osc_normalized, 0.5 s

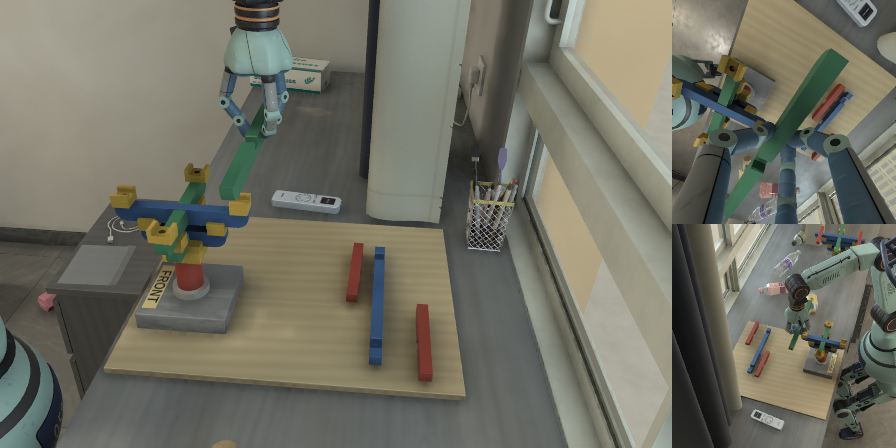R 385 127 1098, -2 -2 -100, 94 -35 -1, 10, tips 0 -19 146, 5 9 142, -5 9 143. Base. Camera 253 -696 1466, 25 80 -54, 96 -28 3

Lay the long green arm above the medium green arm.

[-0.550, 0.070, -0.004, -0.027, 0.031, -0.009, 0.73, 0.000, 0.000, 0.000, 0.000, 0.000, 0.000, 0.000, 0.000, 0.000, 0.000, 0.000, 0.000]
